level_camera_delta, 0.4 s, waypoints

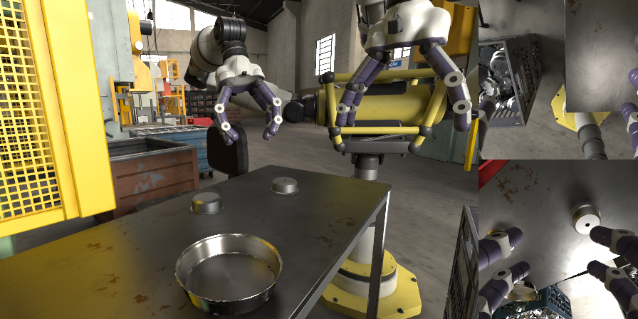R 31 84 744, 16 93 -33, 96 -8 26, 98, tips 29 -64 235, 29 59 235, -29 59 235, -29 -59 235. L 365 42 579, 0 100 0, -72 0 69, 202, tips 29 117 235, 29 -117 235, -29 -117 235, -29 117 235. Camera 257, -1 22 98, 100 3 0

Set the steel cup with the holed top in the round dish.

R558529491488472498471t500519497i500478496m500478496r500522496 L500500500500500500500
